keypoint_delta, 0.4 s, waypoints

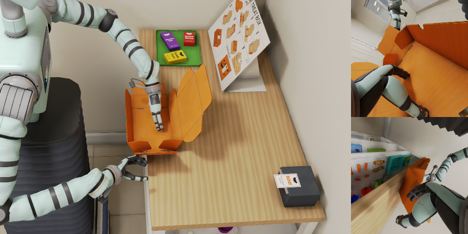R -29 1265 913, 92 38 9, -11 3 99, 48, tips 12 9 104, 18 70 105, 4 69 105. L 11 1317 1197, 20 98 2, -18 2 98, 81, tips 14 8 102, 18 -85 105, 4 -90 105. Base. Camera 2190, 4 73 68, 100 -6 0

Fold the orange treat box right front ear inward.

R496455556501500497500499506t500500500i500500500m499501501 L500510499501498494496502519t502498500i503511502m500500500 B500500500
